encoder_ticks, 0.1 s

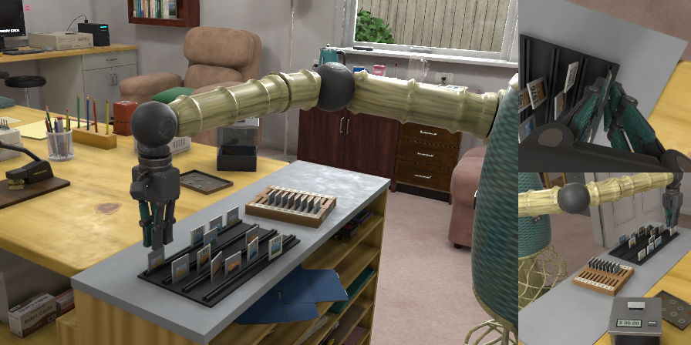R joints 98 -11 82 62 102 86 -13, 745 364 79, 0 0 -100, 100 -8 0, 10. Torso joints 483. Camera 123 1116 550, 44 -84 -32, -88 -48 3
3167,1917,2986,2755,3203,3024,1904,10,483

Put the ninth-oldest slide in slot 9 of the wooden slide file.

3164,1917,2984,2754,3201,3021,1904,10,483
